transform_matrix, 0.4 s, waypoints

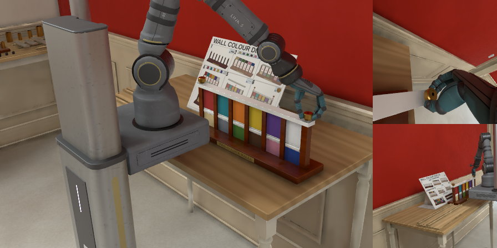R 336 -319 971, -1 0 -100, 67 -75 -1, 20, tips 12 23 104, 21 56 105, 6 55 105. Base. Camera -606 -1000 1461, 56 72 -41, 78 -63 -5
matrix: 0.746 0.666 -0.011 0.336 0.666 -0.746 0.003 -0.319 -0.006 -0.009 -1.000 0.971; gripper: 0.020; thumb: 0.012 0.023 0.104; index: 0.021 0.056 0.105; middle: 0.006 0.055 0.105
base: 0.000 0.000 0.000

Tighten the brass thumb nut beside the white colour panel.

matrix: 0.967 0.253 -0.007 0.338 0.253 -0.967 -0.001 -0.320 -0.007 -0.001 -1.000 0.971; gripper: 0.005; thumb: 0.016 0.036 0.101; index: 0.019 0.050 0.104; middle: 0.005 0.051 0.104
